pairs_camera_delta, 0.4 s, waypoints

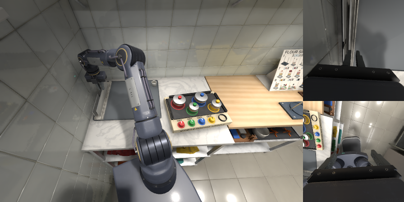R 399 156 200, 0 61 79, 38 73 -57, 110. L -335 -88 811, 0 62 78, 100 -3 2, 14. Base. Head 68 52. Camera 717, 0 -61 -79

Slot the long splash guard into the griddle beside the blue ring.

R: position x=+0 y=+0 z=+0 | L: position x=-18 y=+10 z=+21 rotation rx=+0.4 ry=-0.7 rz=-0.8 | base forward=+0 left=+0 turn_left=+0.0 | head pan=-0.1 tilt=+0.0
